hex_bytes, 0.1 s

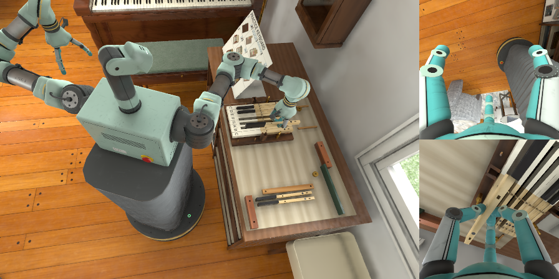R 379 939 605, -1 100 -5, -11 4 99, 6, tips 0 -15 145, 5 7 143, -5 7 142. L -582 782 815, 0 100 0, 91 0 42, 142, tips 0 82 147, 71 -41 147, -71 -41 147. Base. Camera 1082, 4 88 47, 100 -5 0

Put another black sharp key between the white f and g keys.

7FE90D80A8088027EFE38800800800800800800800800800800800800800800800000800800800800800800800800800800800800
